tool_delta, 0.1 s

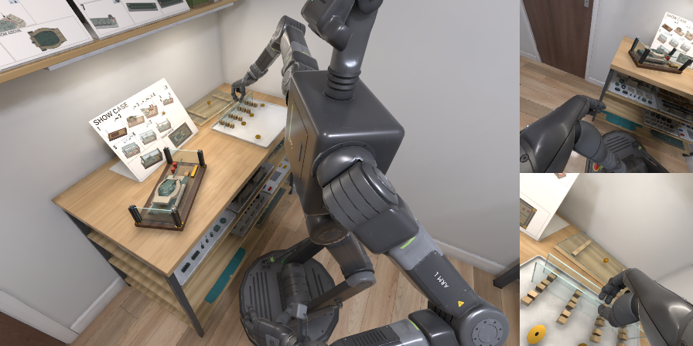R -112 701 1290, -6 100 3, -87 -7 49, 7, tips 15 36 124, 24 58 125, 6 58 125, -10 41 66, -22 39 59. L 35 750 243, 13 66 74, 98 -21 2, 96, tips 15 12 123, 21 -106 124, 4 -106 125, -13 -107 122, -28 -104 102. Base. Camera 804, 0 70 71, 100 -1 0

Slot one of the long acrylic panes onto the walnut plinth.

R499501517500500500501t500500500i500500500m500500499r500500500l500500500 L500500500500500500500 B500500500
